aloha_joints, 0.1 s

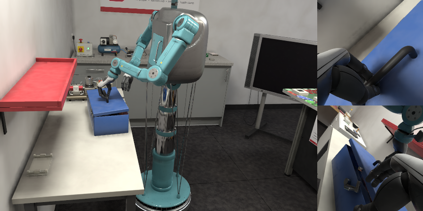R joints 9 55 -66 119 -6 -16 39, 268 -99 172, 22 30 -93, 54 76 37, 50, tips 15 14 124, 22 79 126, 4 79 125. L joints 31 11 -58 90 8 -81 55, 423 27 169, -15 1 -99, -99 5 15, 0, tips 15 -40 123, 21 -50 124, 5 -46 123. Torso joints 579. Base. Camera 650 1617 768, -31 -87 -37, -95 31 6
[0.534, 0.188, -1.016, 1.570, 0.144, -1.407, 0.955, 0.00, 0.015, -0.040, 0.123, 0.021, -0.050, 0.124, 0.005, -0.046, 0.123, 0.153, 0.955, -1.160, 2.076, -0.107, -0.272, 0.683, 0.52, 0.015, 0.014, 0.124, 0.022, 0.079, 0.126, 0.004, 0.079, 0.125, 0.579, 0.000, 0.000, 0.000]

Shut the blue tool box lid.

[0.531, 0.190, -1.017, 1.573, 0.136, -1.404, 0.957, 0.00, 0.018, -0.067, 0.110, 0.020, -0.031, 0.115, 0.005, -0.041, 0.119, 0.153, 0.955, -1.160, 2.075, -0.106, -0.272, 0.683, 0.52, 0.015, 0.014, 0.125, 0.022, 0.079, 0.126, 0.004, 0.079, 0.125, 0.579, 0.000, 0.000, 0.000]
